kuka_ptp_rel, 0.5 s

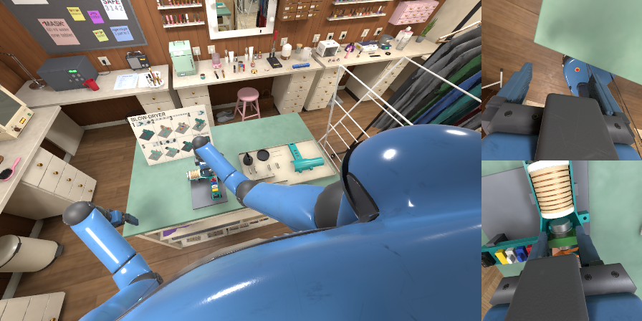R joints -17 30 65 3 -93 -62, 591 -47 81, 1 5 -100, 98 -19 0, 46. L joints 23 8 105 0 -112 -23, 441 371 121, 1 0 -100, 1 -100 0, 94. Torso joints 827. Base. Camera 94 -30 860, 50 -23 -83, -42 -91 0

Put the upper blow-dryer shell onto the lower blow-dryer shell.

R: PTP_REL {A1 0.11, A2 -0.29, A3 2.92, A4 -0.07, A5 -2.61, A6 1.01}
R: GRIP(61.2)
L: PTP_REL {A1 0.01, A2 -0.04, A3 0.06, A4 0.00, A5 0.00, A6 -0.01}
